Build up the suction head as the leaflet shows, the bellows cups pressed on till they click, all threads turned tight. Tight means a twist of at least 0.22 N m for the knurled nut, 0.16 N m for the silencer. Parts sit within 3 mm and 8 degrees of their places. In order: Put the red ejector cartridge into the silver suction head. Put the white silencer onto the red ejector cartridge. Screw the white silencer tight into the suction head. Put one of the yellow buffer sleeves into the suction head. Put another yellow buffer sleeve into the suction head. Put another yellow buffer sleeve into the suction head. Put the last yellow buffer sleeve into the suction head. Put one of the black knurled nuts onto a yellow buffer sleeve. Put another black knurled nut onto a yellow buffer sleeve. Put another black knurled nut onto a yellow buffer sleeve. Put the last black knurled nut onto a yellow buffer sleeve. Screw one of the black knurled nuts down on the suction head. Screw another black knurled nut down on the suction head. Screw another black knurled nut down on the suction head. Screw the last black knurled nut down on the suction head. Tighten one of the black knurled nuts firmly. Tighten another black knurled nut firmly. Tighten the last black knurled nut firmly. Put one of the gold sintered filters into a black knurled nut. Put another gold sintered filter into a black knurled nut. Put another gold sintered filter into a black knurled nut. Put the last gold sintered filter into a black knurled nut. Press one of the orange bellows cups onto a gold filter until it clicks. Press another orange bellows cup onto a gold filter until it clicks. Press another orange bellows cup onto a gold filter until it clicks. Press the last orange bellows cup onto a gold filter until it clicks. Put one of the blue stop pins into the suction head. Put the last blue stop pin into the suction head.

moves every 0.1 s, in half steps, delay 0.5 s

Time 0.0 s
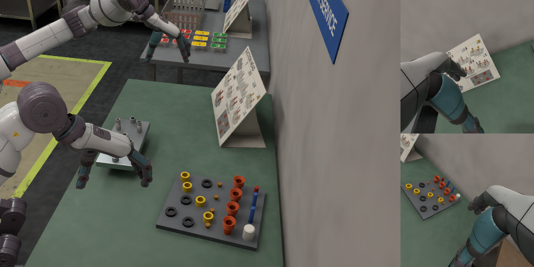C536 R457658415500600500598500521119t521486652i530630654m506630655e343654358 L480657577500600500402500480119t522514652i530370654m506370654e384654648

hold
R500494500 L500494500e506508496
R498480500e494478500 L498480498e518522486
R498464500e490456500 L498462498e526522478
R498448500500500498500e486438502 L498448500e526510472
R498440500e486430504 L498440500e524502468
R498444500e488434504 L498446500502500500500e520494470
R500450500e492440504 L500450500e514486474
R502458498e492448502 L502460500e510486480
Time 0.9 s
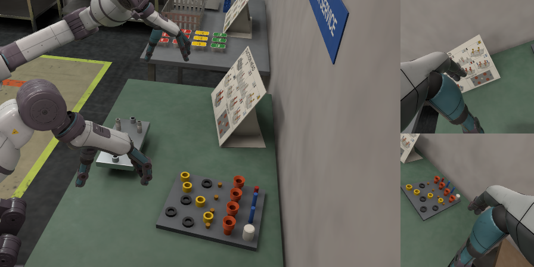C536 R457655415500600500598500521119t521486652i530630654m506630655e343653359 L480654577500600499402500480119t522514652i530370654m506370654e386656647

R502458500e494448502 L502458498e512486476
R500456500e494446502 L502456500e514486472
R500460500e494446502 L502462500e514492472
R502474500e496458500 L502478500e512502474
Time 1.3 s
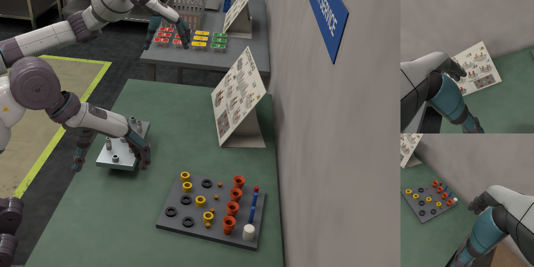C536 R456643415500600500598500521119t521486652i530630654m506630655e340639359 L479643577501600500402500480119t522514652i530370654m506370654e390656641

R504492502500500502500e500478500 L502496500500500502500e512516476
Le508516486
hold
hold
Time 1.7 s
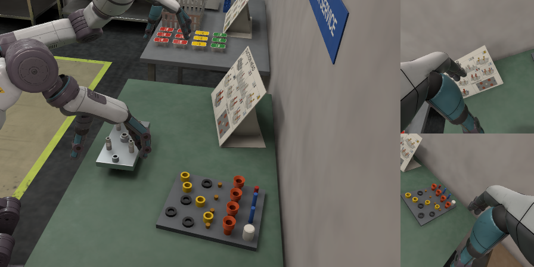C536 R457634415500600500598500521119t521486652i530630654m506630655e339625360 L479633577501600500402500480119t522514652i530370654m506370654e394653635

hold
hold
B503499495
B510497482
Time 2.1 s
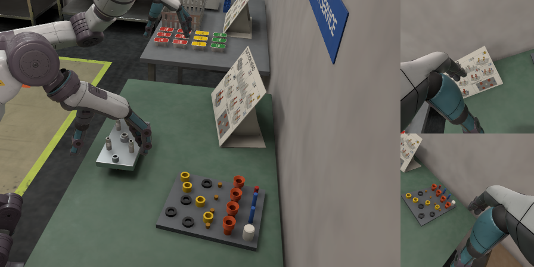C536 R457633415499600500598501521119t521486652i530630654m506630655e339622360 L480633577500600499402499480119t522514652i530370654m506370654e395655632

B519495463
R506504494 B528492446
B535490435
B538488430
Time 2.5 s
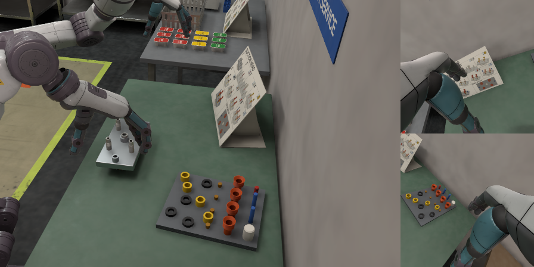C536 R457632415499600500598501520119t521486652i530630654m506630655e339622360 L480632577500600500402500480119t521514652i530370654m506370654e396655632

B537488431
B532490438
B525493450
B516495467
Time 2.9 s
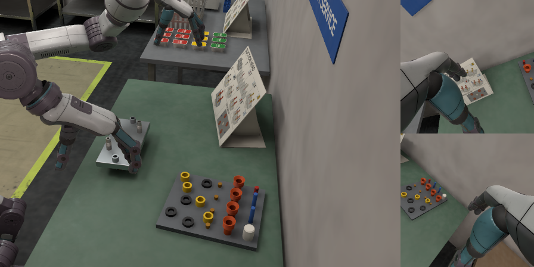C536 R452632396500600500600500510119t521486652i530630654m506630655e331622355 L493632554500600499400500491119t521514652i530370654m506370654e411655621

hold
hold
hold
hold
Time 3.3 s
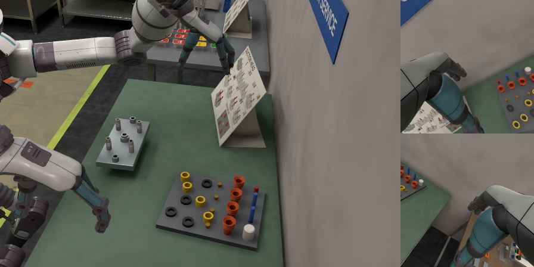C536 R443633363499600501600501491119t521486652i530630654m506630655e315623346 L512633511499600500400499510119t522514652i530370654m506370654e444655592

hold
hold
hold
Ri501500500
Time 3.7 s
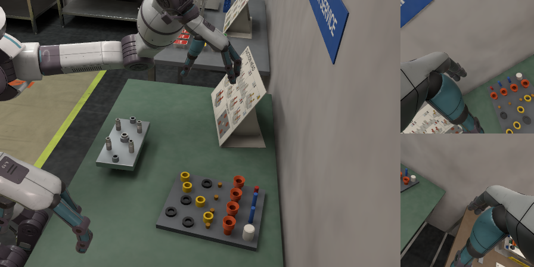C536 R439632357500600500599501487119t521486652i530630654m506630655e309623344 L514632503500600500401500513119t522514652i530370654m506370654e452655582

Ri502500500m501500500
Ri503500500m502500500
Rm503500500
hold
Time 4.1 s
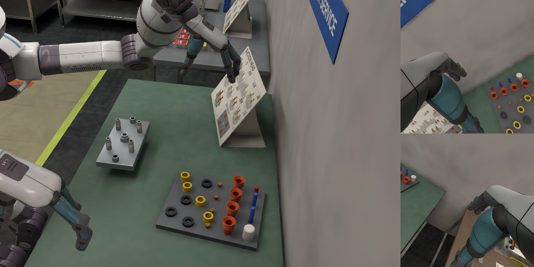C536 R439633357499600500599501487119t521486652i530630654m506630655e309622344 L514632503500600500401500513119t522514652i530370654m506370654e452655583

Ri501500500
hold
hold
Rt500502501i500495501m500498500 L492500516500502500500t500498501i500502501m500502500e494494528
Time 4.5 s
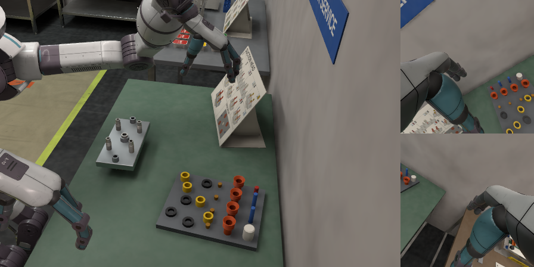C536 R439632357499600500599501487119t521486652i532629654m507630655e309622344 L514632503500600500401500513119t522514652i530370654m506370654e452655582

Rt500505501i500492501m500494500 L482500532500506500500t500495501i500505501m500506500e488484556
Rt500508501i500489501m500491500 L470498556500508500500t500492501i500508501m500509500e478478588
Rt500511501i500490500m500490500 L460498574500512500500t500490501i500510500m500511500e468472608
Rt500512501i500490500m500489500 L452496592498514500500t500489500i500510500m500511500e454466630
Ri500490500m500489500 L448498600498516500500t500489500i500510500m500511500e440462642
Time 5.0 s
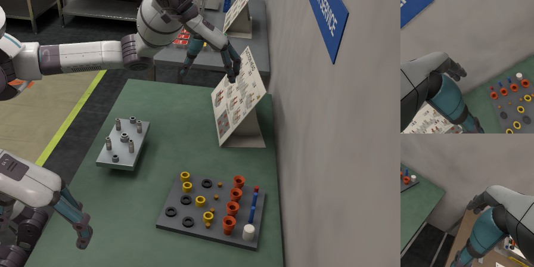C536 R439633357499600500599501487119t521486652i534629654m509630655e309622344 L514632503500600500401500514119t522514652i530370654m506370654e452655584

Rt500504499i500489500m500489500 L444498604498516502500t499489500i500510500m500511500e434474638
Rt500501498i500489500m500489500 L442498606498516502500t499489500i500511500m500511500e436496618
Rt500504499i500490500m500489500 L444500604498518502500t500489500i500511500m500511500e440514600
Rt500508500i500490500m500489500 L444502604500518502500t500490500i500511500m500511500
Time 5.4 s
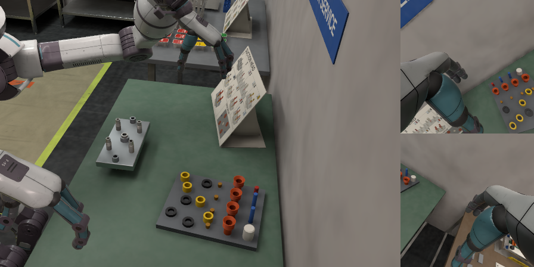C536 R439633357500600500599500487106t521493653i533617655m509622654e309622344 L508632512500600501402500519106t522505653i530379655m506379654e448651598

Rt500510500i500489500m500488500 L444500604500518502500t500490500i500511500m500511500
Rt500511500i500489500m500488500 L444500606500516502500t500492500i500505500m500505500
Rt500510500i500489500m500488500 L444498606500516502500t500498500i500504500m500504500
Rt500510500i500494500m500489500 L444500604500516504500t500498500
